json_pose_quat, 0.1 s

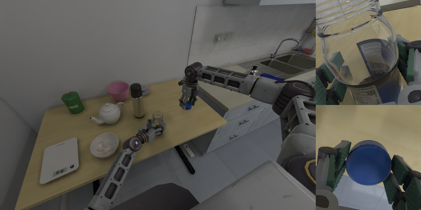R 588 -465 1001, 1 -1 -100, 7 -100 1, 64. L 582 -259 908, 48 -84 -24, -87 -49 0, 76. Camera 103 -39 1529, 69 -31 -66, -41 -91 0
{"right": {"position": [0.588, -0.465, 1.001], "rotation": [0.005, 0.999, 0.037, 0.006], "gripper": 0.064}, "left": {"position": [0.582, -0.259, 0.908], "rotation": [0.311, 0.679, -0.395, 0.535], "gripper": 0.076}}

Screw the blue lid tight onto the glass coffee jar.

{"right": {"position": [0.592, -0.411, 1.036], "rotation": [0.002, 0.996, 0.094, 0.001], "gripper": 0.048}, "left": {"gripper": 0.058}}
